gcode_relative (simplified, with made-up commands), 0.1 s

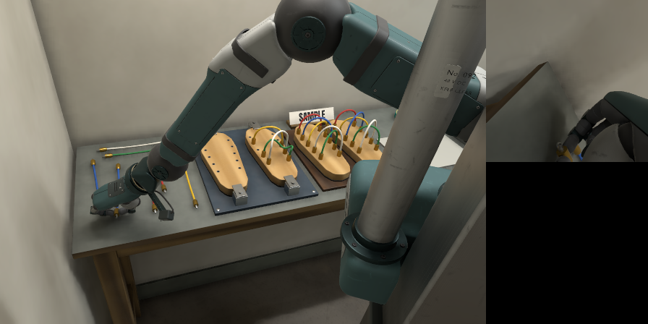R 54 676 1, 35 24 -91, -48 87 5, 1, tips 18 34 106, 18 57 108, 7 44 66. Base. Camera -436 279 612, 77 18 -61, 27 -96 6

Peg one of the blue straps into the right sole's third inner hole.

G91 G1 X0.4 Y0.3 Z5.3 A0.0 B0.0 C0.0 S0.0
M100 (thumb) 0.1 1.0 0.0
M100 (index) 0.5 -1.8 -1.1
